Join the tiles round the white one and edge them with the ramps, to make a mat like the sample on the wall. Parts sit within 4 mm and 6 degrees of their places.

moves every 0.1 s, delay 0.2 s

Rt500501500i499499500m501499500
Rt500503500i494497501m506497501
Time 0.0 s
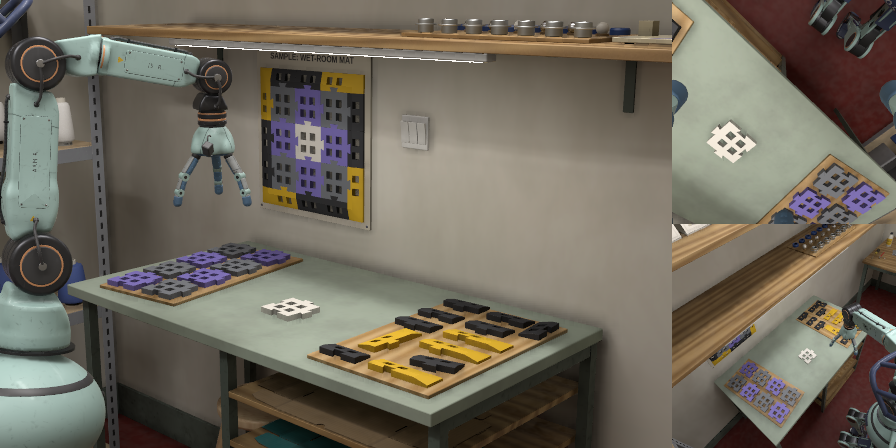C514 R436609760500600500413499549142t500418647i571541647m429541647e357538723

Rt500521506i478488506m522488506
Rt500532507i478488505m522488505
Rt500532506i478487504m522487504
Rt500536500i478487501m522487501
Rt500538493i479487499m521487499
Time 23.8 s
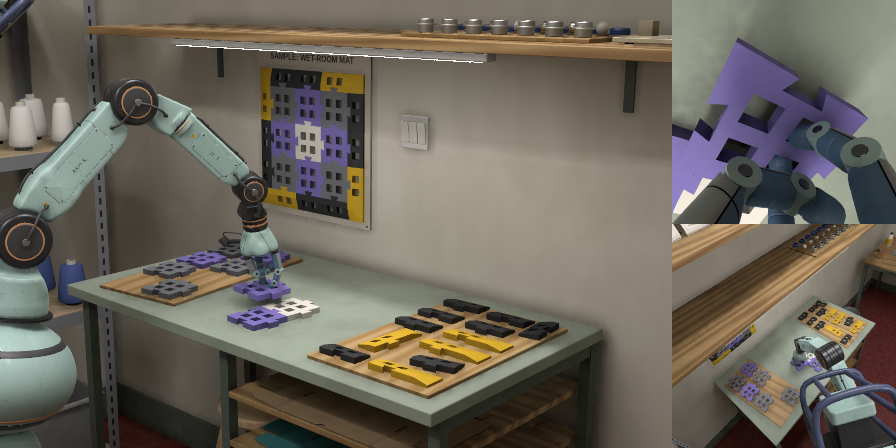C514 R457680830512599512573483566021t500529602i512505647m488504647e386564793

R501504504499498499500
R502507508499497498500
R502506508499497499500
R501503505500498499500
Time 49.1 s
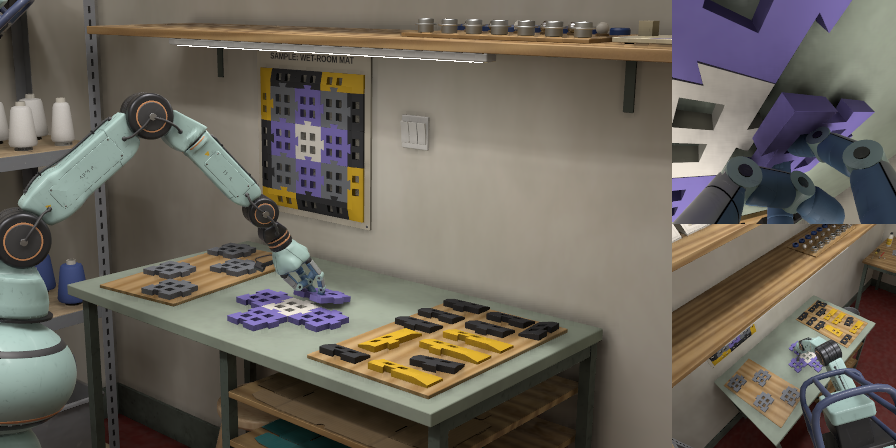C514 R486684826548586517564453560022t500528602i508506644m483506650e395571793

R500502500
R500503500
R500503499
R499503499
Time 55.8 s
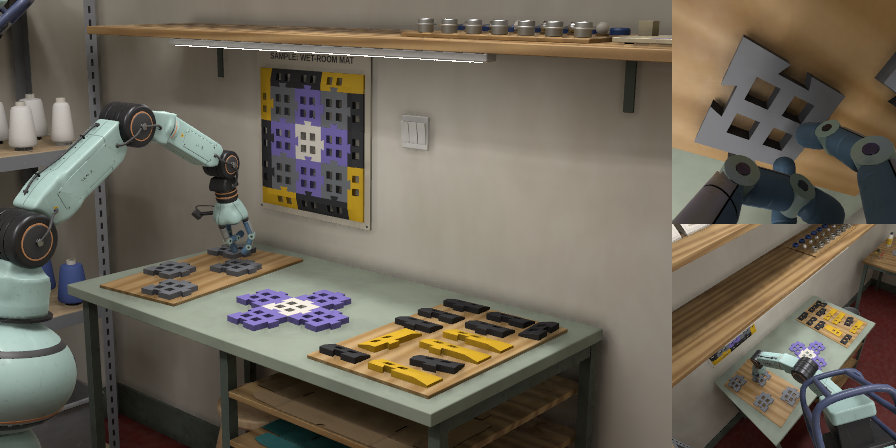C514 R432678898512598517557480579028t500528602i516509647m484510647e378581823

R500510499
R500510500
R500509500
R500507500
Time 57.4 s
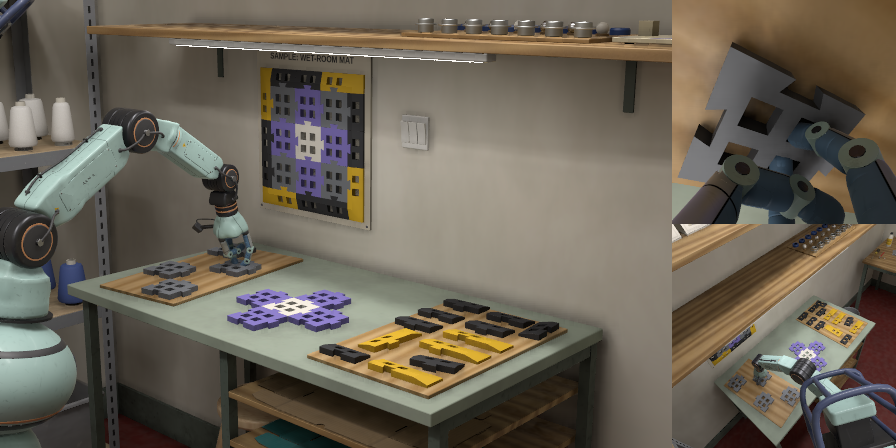C514 R433685898513598516559479578020t500528603i512504648m487504648e379584824

hold
hold
hold
R500496500
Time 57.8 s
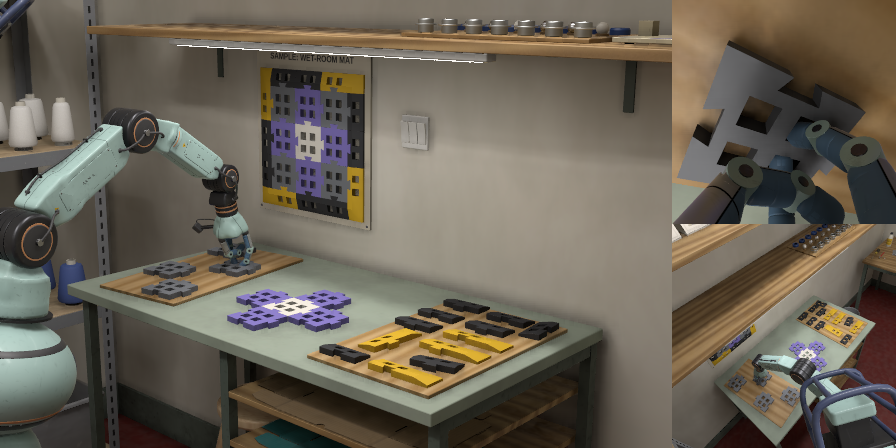C514 R433685897513598516559479578020t500528603i513504647m489504647e379584824

R500490500
R501485499
R503482496
R510481489500501501500
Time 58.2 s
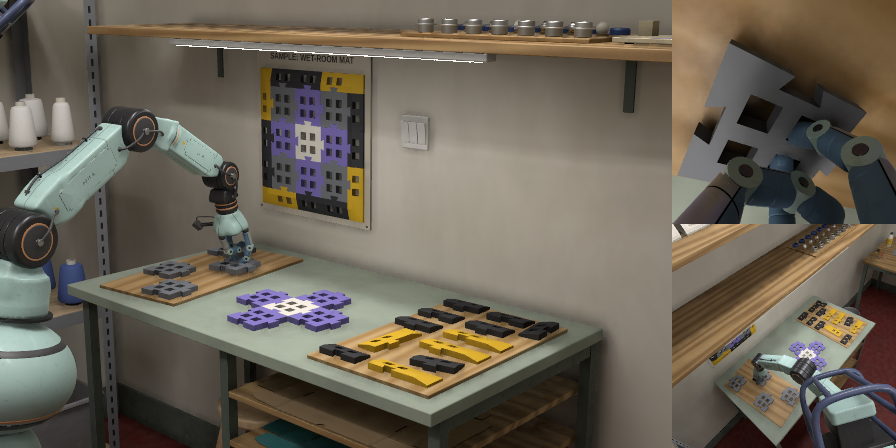C514 R433682897513598516559479578020t500528602i513504647m489504647e378582823

R516483481500503501500
R523486472500504500500
R528488466499504500500
R530492464499504501500
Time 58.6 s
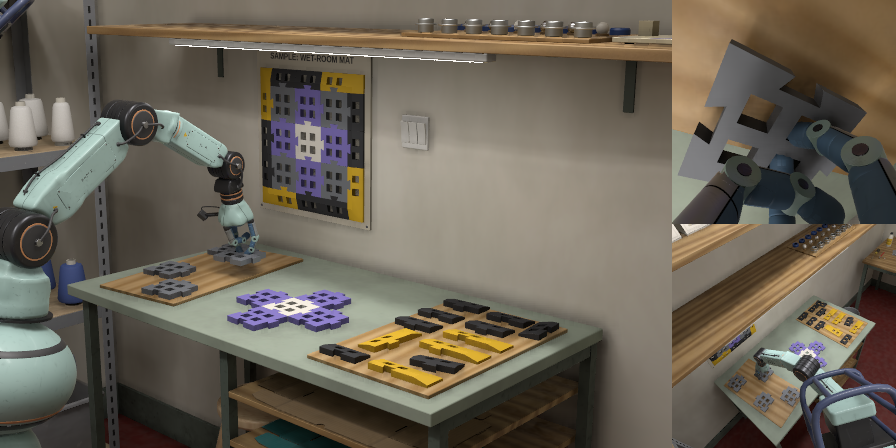C514 R440674889513598516562479576020t500528602i513504647m489504647e380577818

R530495464499504501500
R530498464499504500500
R530500464499504500500
R530502463499504501500
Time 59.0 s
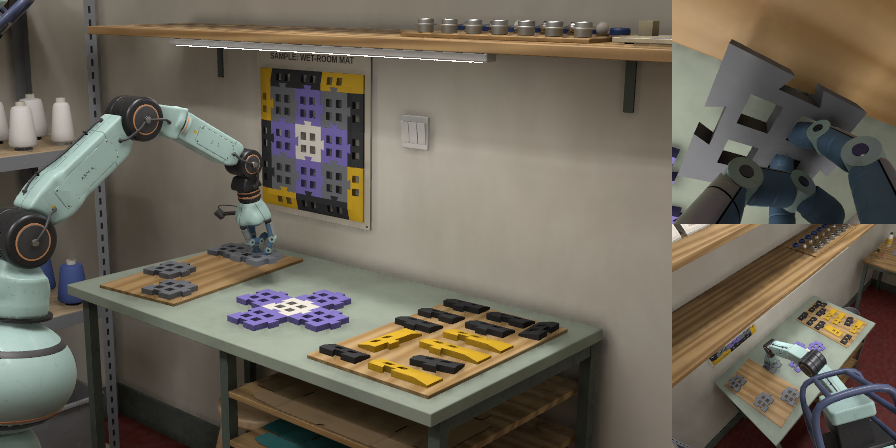C514 R453672873513598514566481572020t500528602i513504647m489504647e385575811

R530504463499504501500
R530507464499504500500
R528510466499504500500
R524511471499504500500
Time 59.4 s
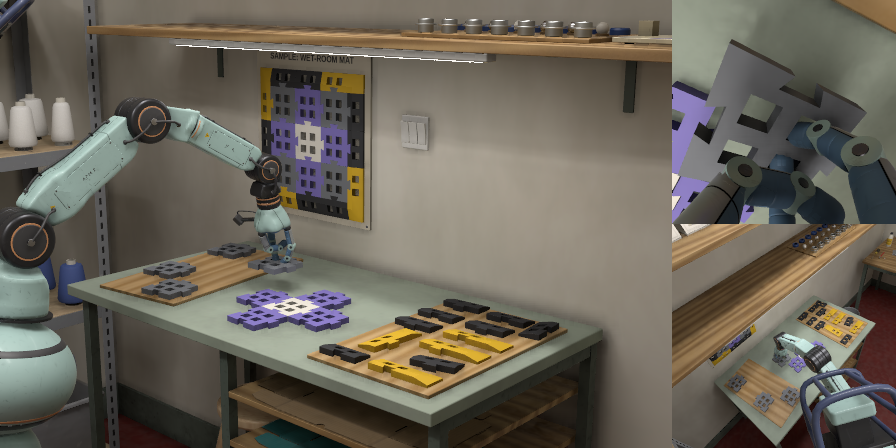C514 R466674857513598513571482568020t500528602i513504647m489504647e392576805

R518511479499503500500
R512510486
R507508492500501500500
R503505496500501500500
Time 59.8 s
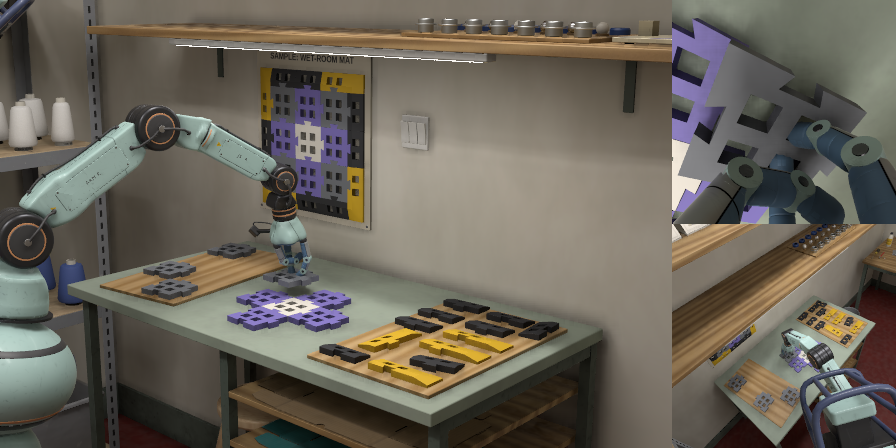C514 R474679847513599511574483566020t500528603i513504647m489504647e397580802

hold
hold
hold
R501502505501500499500
R503505509502500499500
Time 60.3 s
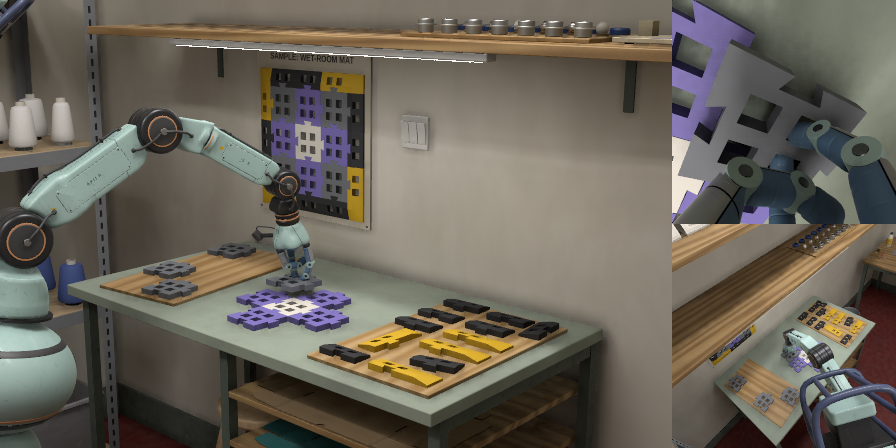C514 R475680846513599511574483565020t500528602i513504647m489504647e398580802

R503505508501500499500
R502503504501500499500
R501504502
R500506500
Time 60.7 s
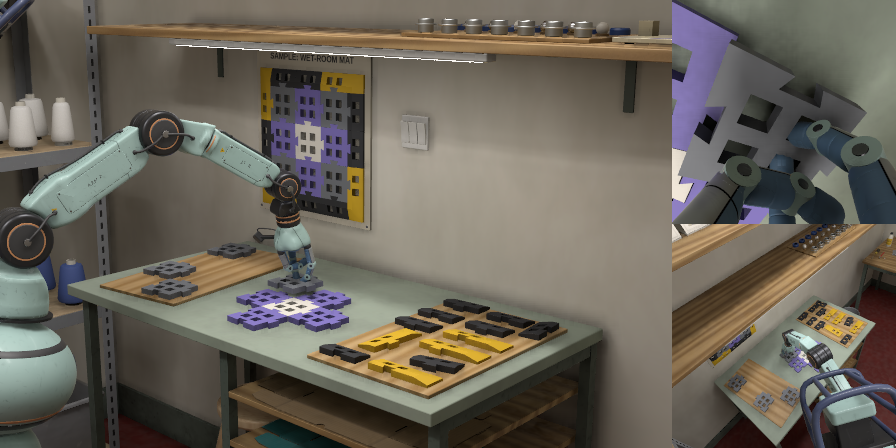C514 R476682849514598513574481565020t500528603i513504647m489504647e398582803

R500507500
R500506500
R500506500
R500505500
